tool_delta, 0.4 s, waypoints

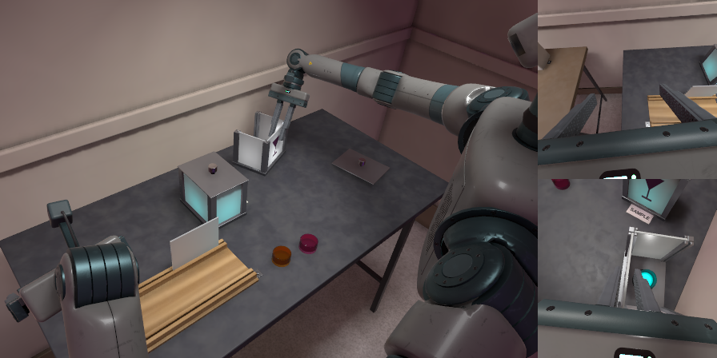R 89 792 1208, -23 86 -46, -89 0 45, 26. L -288 563 417, -51 69 52, 68 -4 73, 128. Camera 908, 5 63 77, 100 -8 0

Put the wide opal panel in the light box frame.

R521498470499500501500 L500500500
